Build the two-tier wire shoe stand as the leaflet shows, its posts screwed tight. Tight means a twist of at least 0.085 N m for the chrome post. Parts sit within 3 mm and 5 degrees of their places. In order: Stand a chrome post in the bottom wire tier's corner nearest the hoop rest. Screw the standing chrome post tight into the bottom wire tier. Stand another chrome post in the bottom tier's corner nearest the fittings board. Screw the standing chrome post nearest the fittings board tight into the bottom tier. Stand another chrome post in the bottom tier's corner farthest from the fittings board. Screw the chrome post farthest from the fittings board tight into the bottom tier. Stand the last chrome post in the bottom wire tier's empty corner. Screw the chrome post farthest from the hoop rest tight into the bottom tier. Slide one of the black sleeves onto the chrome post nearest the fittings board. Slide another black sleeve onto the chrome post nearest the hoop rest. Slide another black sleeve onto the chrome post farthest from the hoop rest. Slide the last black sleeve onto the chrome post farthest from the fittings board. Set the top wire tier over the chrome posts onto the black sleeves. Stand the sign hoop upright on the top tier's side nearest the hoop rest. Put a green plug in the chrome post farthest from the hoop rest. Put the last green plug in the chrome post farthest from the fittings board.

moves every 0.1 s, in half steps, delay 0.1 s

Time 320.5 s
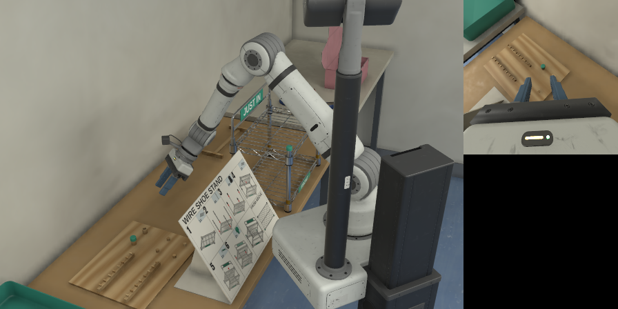C531 R429751616438575478466499594038e512631598

R429588483498502500500
R437588484
R450588488
R470576493
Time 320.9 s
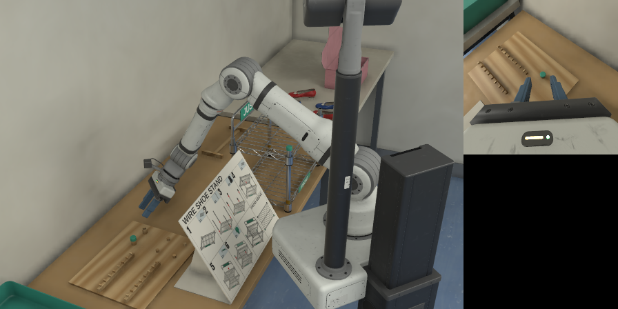C531 R415769612438575477466501594038e498648599

R488560498
R498532502
R502512502
hold
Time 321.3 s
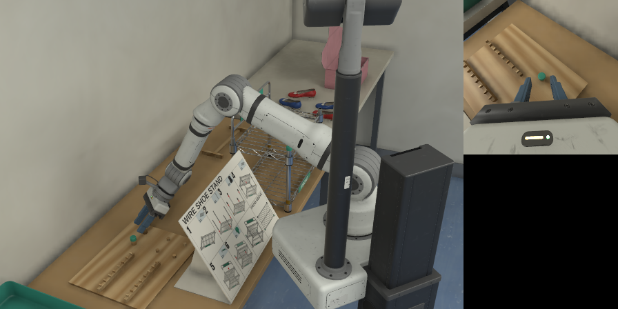C531 R411782611438575477466501594038e493659600

R502500500500502500500
hold
hold
R486514497
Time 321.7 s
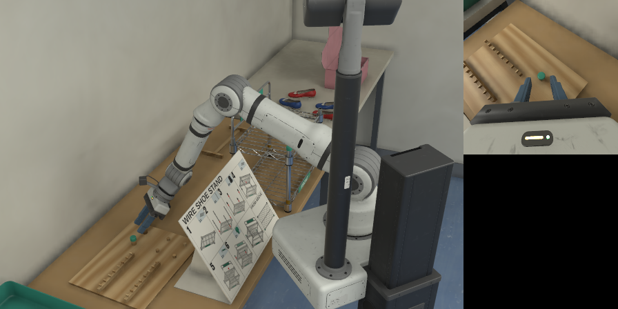C531 R411782611438575478467501594038e493659600

R474528493
R474536491
R482536493
R488532496
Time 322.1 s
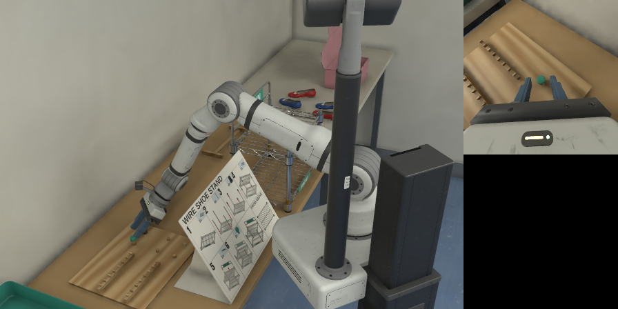C531 R407787610438575478467501594038e490665599

R492530498
R496518498
hold
hold
